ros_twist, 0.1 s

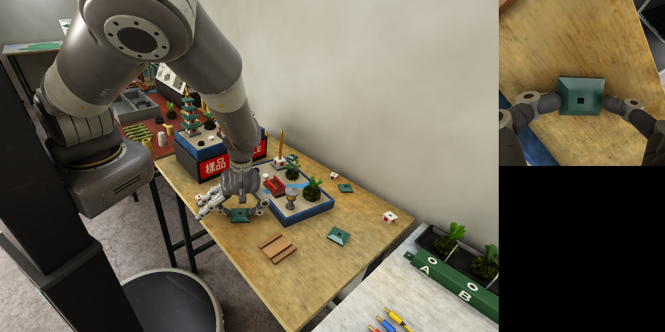R 291 -256 14, -2 3 -100, -57 82 3, 52, tips 0 -39 161, 30 125 156, 0 36 164, -30 125 157. Base. Camera -175 -585 581, 70 44 -56, 54 -84 0

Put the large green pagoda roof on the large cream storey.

twist: {linear: {x: 0.002, y: 0.000, z: -0.008}, angular: {x: 0.00, y: 0.00, z: 0.00}}
gripper: {position: 0.043}
thumb: {thumb_x: 0.000, thumb_y: -0.020, thumb_z: 0.006}
index: {index_x: 0.000, index_y: 0.000, index_z: 0.000}
middle: {middle_x: 0.000, middle_y: 0.000, middle_z: 0.000}
ring: {ring_x: 0.000, ring_y: 0.000, ring_z: 0.000}
cmd_vel: {linear: {x: 0.000, y: 0.000}, angular: {z: 0.00}}
